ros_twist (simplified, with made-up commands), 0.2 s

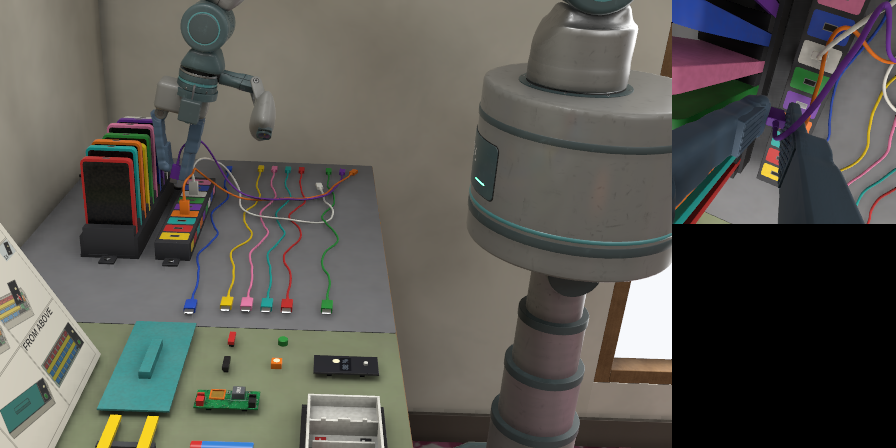R 658 -47 96, 21 -2 -98, -98 1 -21, 15. Base. Camera 444 1160 539, -4 -91 -40, -100 2 4

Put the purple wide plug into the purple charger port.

twist: {linear: {x: -0.016, y: 0.002, z: -0.111}, angular: {x: 0.04, y: 0.26, z: 0.00}}
gripper: {position: 0.000}
cmd_vel: {linear: {x: 0.000, y: 0.000}, angular: {z: 0.00}}
